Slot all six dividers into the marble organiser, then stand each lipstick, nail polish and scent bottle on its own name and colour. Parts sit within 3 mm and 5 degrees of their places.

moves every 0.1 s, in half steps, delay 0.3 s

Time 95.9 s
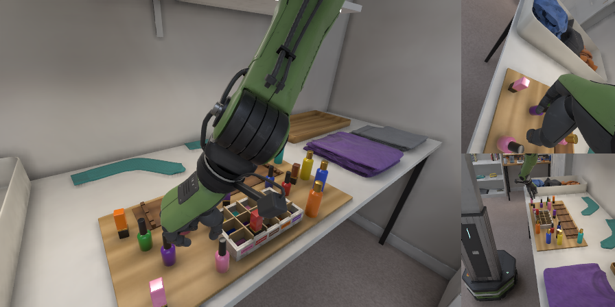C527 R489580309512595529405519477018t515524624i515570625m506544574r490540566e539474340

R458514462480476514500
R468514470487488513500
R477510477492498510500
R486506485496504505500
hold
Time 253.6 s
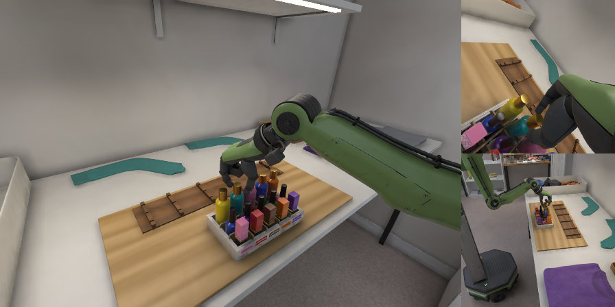C527 R509578350504599513415497553017t515525624i515569625m506543572r490540565e587548294

R544460453495506503500
R558468437491508505500
R563476430490508503500
R562482428490506503500
R556488434489504502500
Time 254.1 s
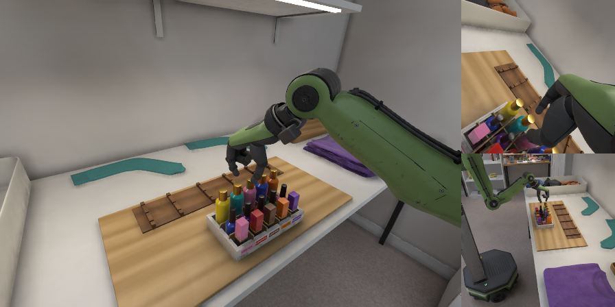C527 R515567343503599510417497556017t515525624i515569625m506543574r490541566e593549290

R545494447491504501500
R532498464
R516500481497500499500
R505500492
hold
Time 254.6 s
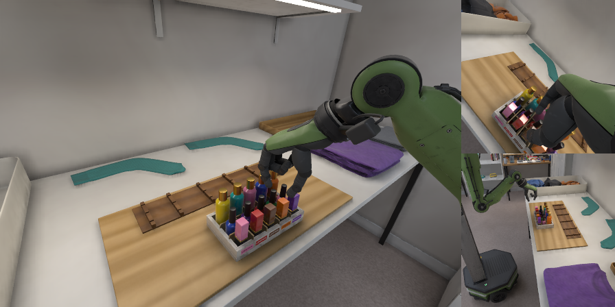C527 R529563327500600502420499560017t515525624i515569625m506543574r490541566e605550278

hold
hold
hold
hold
hold
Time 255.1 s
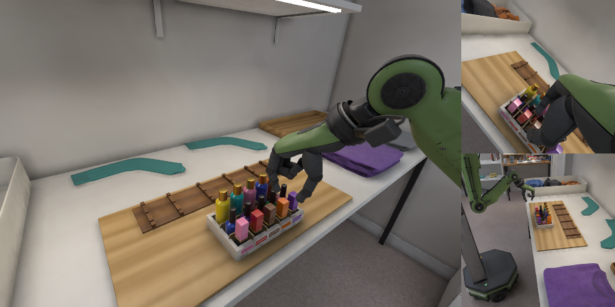C527 R530563325500600501420500560017t515525624i515569625m506543574r490541566e605550277

hold
hold
hold
hold
hold
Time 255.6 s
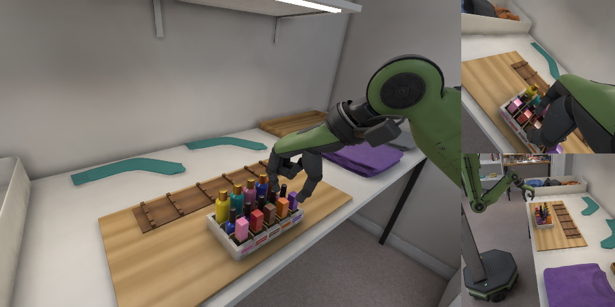C527 R530563325500600501420500560017t515525624i515569625m506543574r490541566e605550277

hold
hold
hold
hold
hold
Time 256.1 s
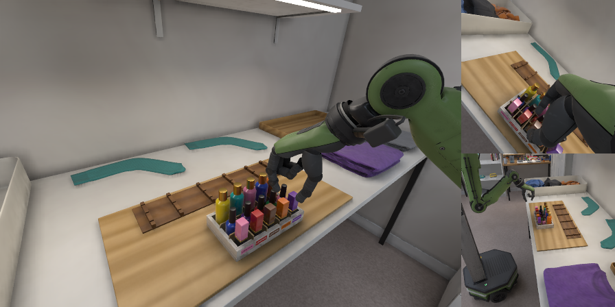C527 R530563325500600501420500560017t515525624i515569625m506543574r490541566e605550277

done
